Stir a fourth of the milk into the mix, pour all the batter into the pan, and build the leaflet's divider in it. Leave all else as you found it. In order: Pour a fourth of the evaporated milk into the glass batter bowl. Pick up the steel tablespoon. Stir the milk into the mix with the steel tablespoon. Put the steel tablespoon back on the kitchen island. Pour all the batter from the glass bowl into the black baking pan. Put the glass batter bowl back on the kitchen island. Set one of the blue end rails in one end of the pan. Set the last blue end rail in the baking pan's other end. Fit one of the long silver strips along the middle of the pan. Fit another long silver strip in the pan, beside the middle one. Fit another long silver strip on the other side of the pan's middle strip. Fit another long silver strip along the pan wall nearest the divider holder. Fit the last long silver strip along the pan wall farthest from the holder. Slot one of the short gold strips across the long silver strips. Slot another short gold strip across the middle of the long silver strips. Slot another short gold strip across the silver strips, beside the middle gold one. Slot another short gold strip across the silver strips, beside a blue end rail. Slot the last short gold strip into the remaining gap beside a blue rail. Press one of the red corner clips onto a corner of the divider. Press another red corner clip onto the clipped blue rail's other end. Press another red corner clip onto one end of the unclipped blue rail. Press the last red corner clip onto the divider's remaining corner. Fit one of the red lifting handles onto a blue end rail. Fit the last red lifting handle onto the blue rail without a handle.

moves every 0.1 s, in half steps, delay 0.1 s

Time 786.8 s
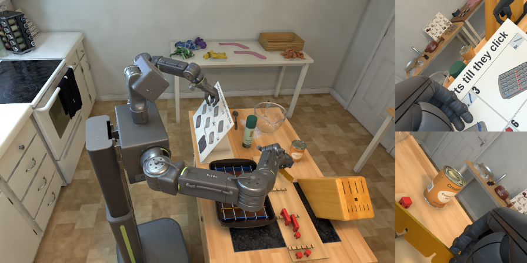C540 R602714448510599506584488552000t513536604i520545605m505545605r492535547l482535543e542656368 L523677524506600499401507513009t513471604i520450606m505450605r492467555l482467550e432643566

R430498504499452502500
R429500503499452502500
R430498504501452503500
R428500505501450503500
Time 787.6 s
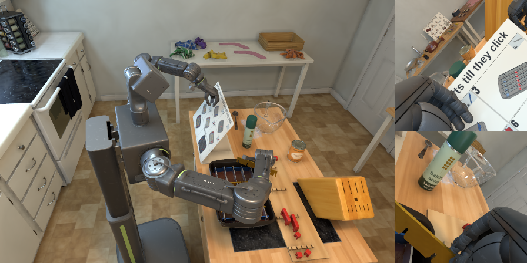C540 R579714449505599509543490590000t512536604i520545605m505545605r492535547l482535543e538655358 L523677524506600499401507513009t513471604i520450606m505450605r492467555l482467550e433643566

R429500503501452503500e497512492
R428500505501452503500
R430500506501452503500
R437514505499456502500
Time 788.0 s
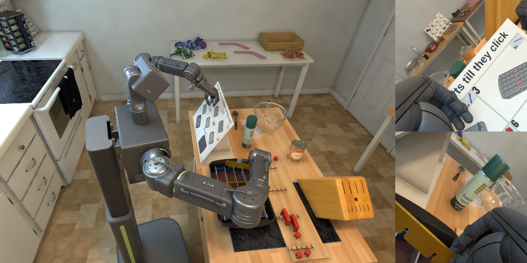C540 R567714450502600510516490598000t513536604i520545605m505545605r492535547l482535543e537656356 L523677524506600499401507513009t513471604i520450606m505450605r492467555l482467550e433643566

R448540503499464502500
R466548502499476502500
R480536500
hold
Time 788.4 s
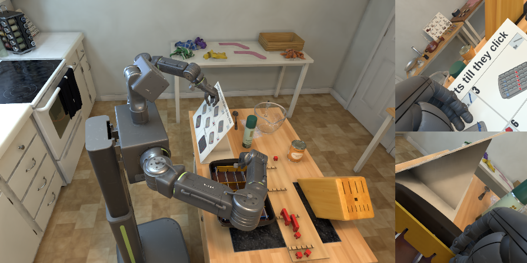C540 R558719451499600509494491599000t513536604i520545605m505545605r492535547l482535543e538661356 L523677524506600499401507513009t513471604i520450606m505450605r492467555l482467550e433643566

hold
hold
hold
R498506499503498499500
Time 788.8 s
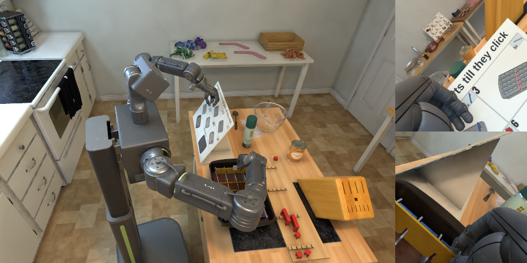C540 R557721451498600509492491599000t513536604i520545605m505545605r492535547l482535543e538662356 L523677524506600499401507513009t513471604i520450606m505450605r492467555l482467550e433643566

R498514499504496500500
R498522499t505537475r500501500
R499528497
R498534499502500501500e503516508
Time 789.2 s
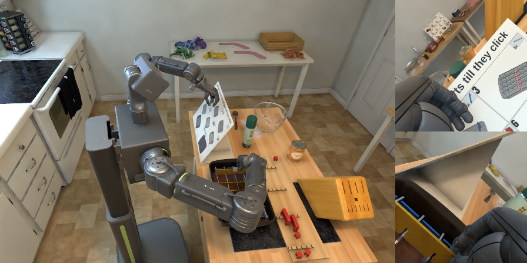C540 R557723451498599511490489599000t512536604i520545605m505545605r492535547l482535543e538664356 L523677524506600499401507513009t513471604i520450606m505450605r492467555l482467550e433643566

R498536499e503514508
R498532499
R499528497
R498522499
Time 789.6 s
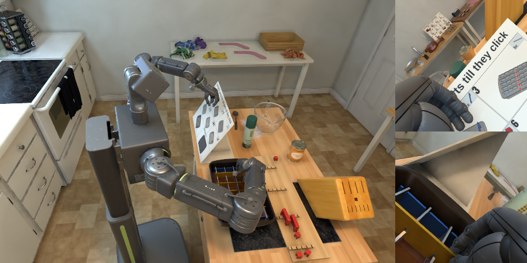C540 R557729452498599512490488599000t512536604i520545605m505545605r492536547l482535543e538666357 L523677524506600499401507513009t513471604i520450606m505450605r492467555l482467550e433643566

R498520499
R498514499
hold
hold
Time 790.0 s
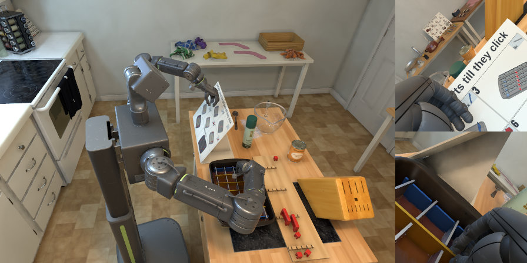C540 R557733451498599512491488599000t512536604i520545605m505545605r492536547l482535543e538668358 L523677524506600499401507513009t513471604i520450606m505450605r492467555l482467550e433643566

hold
hold
hold
Rt504530483i496483491m499484490
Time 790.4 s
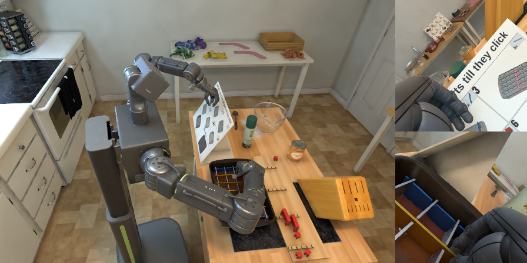C540 R557733451498599512491488599000t512536604i520545605m505545605r492536547l482535543e538668358 L523677524506600499401507513009t513471604i520450606m505450605r492467555l482467550e433643566

Rt501511496i499494498m500494497
Rt500499500i500501500m500501500
Rt500499500
Rt500499500i500502500m500502500
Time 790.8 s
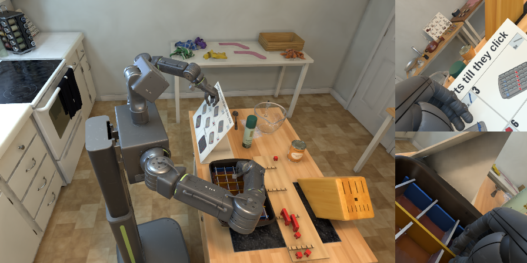C540 R557733452498599512491488599000t512534605i520546606m505546605r492536547l482535543e538668358 L523677524506600499401507513009t513471604i520450606m505450605r492467555l482467550e433643566

Rt500499500i500502500m500502500
Rt500497500i500504500m500504500
Rt500496499
Ri500501500m500501500
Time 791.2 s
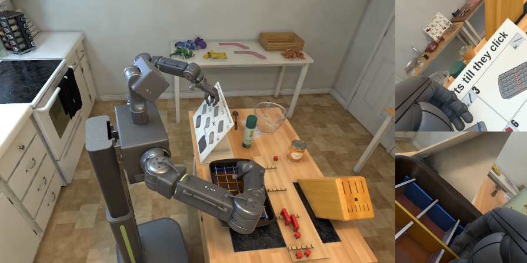C540 R557733451498599512491488599004t512532605i520549606m505548605r492536547l482535543e538668358 L523677524506600499401507513009t513471604i520450606m505450605r492467555l482467550e433643566

Rr500498502l500500502
Rr500498506l500498504
Rt500499501r500500504l501497504
Rm500501500r500500503l501498504
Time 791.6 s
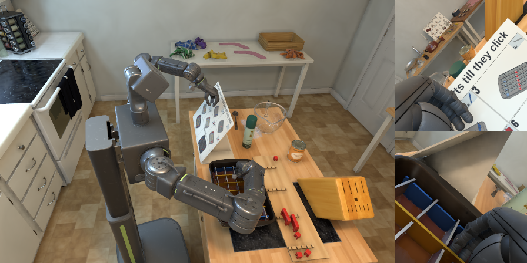C540 R557733452498599512491488599008t512529604i520550606m505550605r492534549l482535544e538668358 L523677524506600499401507513009t513471604i520450606m505450605r492467555l482467550e433643566

Rr500500502l500500502
Rl500500502
Rr500500502
Rr500500502
